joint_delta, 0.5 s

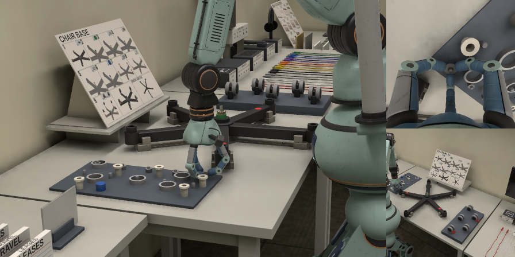R joints -35 38 121 -16 15 33, 312 235 16, 0 -1 -100, 96 30 -1, 20, tips 0 -18 132, 16 9 132, -16 9 133. Torso joints 285. Base. Camera -206 1663 582, 34 -90 -28, -94 -35 -2

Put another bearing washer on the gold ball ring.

R499485504510511490484t500502498i496497497m504498496 B500500500
